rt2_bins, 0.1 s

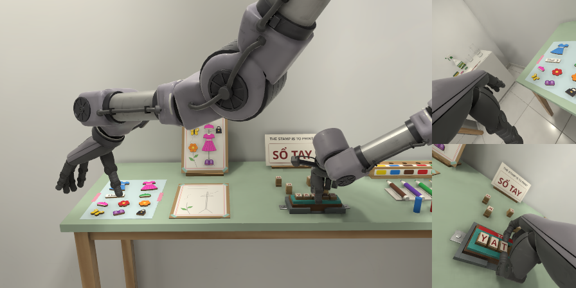R 170 -363 27, 2 -1 -100, 13 -99 2, 8, tips 15 29 105, 22 61 107, 5 44 65, -12 42 58, -28 40 52. L 623 -4 149, 0 0 -100, -100 0 0, 96, tips 15 12 123, 26 -105 124, 5 -106 125, -16 -106 122, -40 -102 103. Base. Camera 96 571 477, 36 -89 -30, -93 -37 -2

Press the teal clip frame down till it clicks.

0 128 128 140 128 128 128 238 128 128 127 128 129 127 128 128 128 128 128 127 128 128 128 128 128 128 128 128 128 0 128 128 128 128 128 128 128 128 128 128 128 128 128 128 128 128 128 128
